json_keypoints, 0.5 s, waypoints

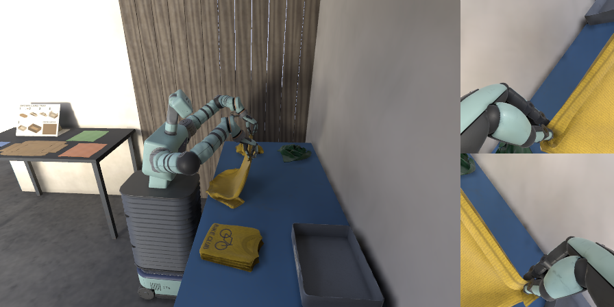R 531 -159 292, 5 1 -100, 98 21 5, 0, tips 11 33 105, 18 41 105, 2 42 106. L 525 159 291, 5 0 -100, -98 17 -5, 0, tips 13 -31 105, 18 -42 106, 4 -40 105. Base. Camera 575 -1325 848, -11 90 -42, 99 11 -2
{"right": {"points": [524.7, -160.8, 412.2, 521.1, -161.4, 291.9, 540.6, -157.1, 292.9], "thumb": [10.8, 32.7, 104.9], "index": [18.3, 41.2, 105.2], "middle": [2.4, 42.3, 105.9]}, "left": {"points": [518.7, 159.3, 411.1, 514.8, 160.5, 290.8, 534.5, 157.1, 291.8], "thumb": [13.4, -31.3, 105.4], "index": [18.3, -42.3, 105.6], "middle": [4.0, -40.0, 104.7]}, "base": [0.0, 0.0, 0.000]}

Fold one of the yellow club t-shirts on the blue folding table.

{"right": {"points": [509.8, -180.4, 411.9, 506.3, -180.8, 291.5, 525.9, -176.8, 292.6], "thumb": [18.0, 70.0, 82.3], "index": [13.9, 16.6, 90.4], "middle": [4.9, 28.6, 97.9]}, "left": {"points": [509.1, 140.1, 412.6, 505.2, 141.4, 292.2, 524.9, 137.7, 293.2], "thumb": [18.0, -71.0, 81.9], "index": [14.4, -16.3, 89.9], "middle": [4.2, -28.4, 97.4]}, "base": [12.0, 11.3, 0.017]}
